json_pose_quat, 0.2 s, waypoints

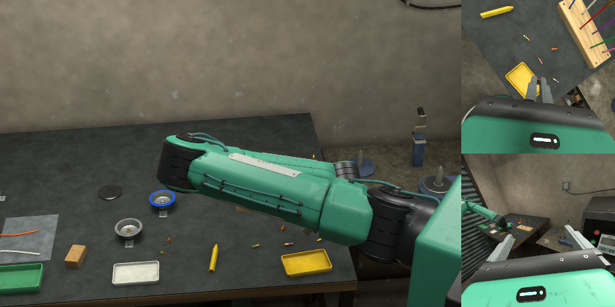R 467 -105 393, 29 96 -7, 96 -28 4, 110. L 306 524 98, 11 45 -89, 99 -10 8, 7. Camera -932 -113 1280, 68 47 -57, 54 -84 -4
{"right": {"position": [0.467, -0.105, 0.393], "rotation": [0.397, -0.579, -0.449, -0.554], "gripper": 0.110}, "left": {"position": [0.306, 0.524, 0.098], "rotation": [0.130, -0.713, -0.659, -0.198], "gripper": 0.007}}

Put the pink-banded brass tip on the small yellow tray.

{"right": {"rotation": [0.396, -0.578, -0.448, -0.554]}, "left": {"position": [0.282, 0.513, 0.064], "rotation": [0.161, -0.754, -0.600, -0.211], "gripper": 0.000}}
